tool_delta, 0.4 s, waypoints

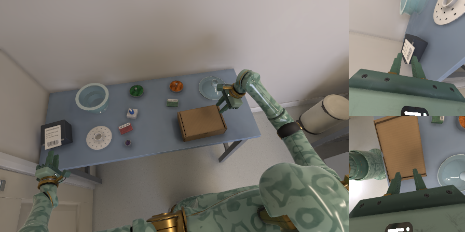R 231 789 445, -34 94 -9, -23 1 97, 32. L -541 825 213, -29 29 91, 15 95 -26, 26. Base. Camera 945, 1 89 45, 100 -1 0

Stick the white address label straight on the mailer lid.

R500500500500500500500 L477498502502496506500 B500500500
